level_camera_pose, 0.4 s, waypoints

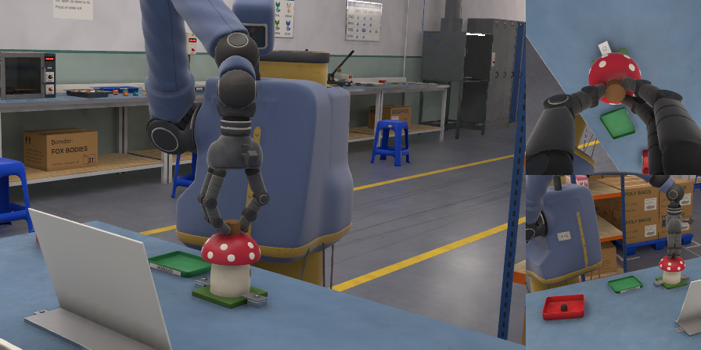R -47 356 1474, 0 100 0, -92 0 -40, 22, tips 0 -22 176, 15 22 178, -15 22 178. Camera 1309, 1 17 99, 100 -3 0
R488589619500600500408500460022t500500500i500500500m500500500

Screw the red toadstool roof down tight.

R488589618500600500406500535007t500531485i500474490m500475490
